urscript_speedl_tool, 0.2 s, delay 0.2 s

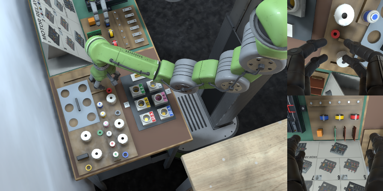R -177 1052 805, 0 100 0, 33 0 -94, 126, tips 18 -74 147, 18 74 147, -18 74 147, -18 -74 147. L -146 1183 539, -1 100 -1, -82 -2 -57, 30, tips 18 23 147, 18 -23 146, -18 -23 147, -18 23 147. Base. Camera 1261, 1 93 37, 100 -1 0

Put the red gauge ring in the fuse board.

speedl(in_tool([0.000, 0.000, 0.000, 0.00, 0.00, 0.00]), a=5) # right
rq_move(0) # right
set_thumb([0.000, 0.000, 0.000]) # right
set_index([0.000, 0.000, 0.000]) # right
set_middle([0.000, 0.000, 0.000]) # right
set_ring([0.000, 0.000, 0.000]) # right
speedl(in_tool([0.000, 0.001, 0.068, 0.04, 0.03, -0.01]), a=5) # left
rq_move(194) # left
set_thumb([0.000, 0.000, 0.000]) # left
set_index([0.000, 0.000, 0.000]) # left
set_middle([0.000, 0.000, 0.000]) # left
set_ring([0.000, 0.000, 0.000]) # left
set_base([0.000, 0.000, 0.00])
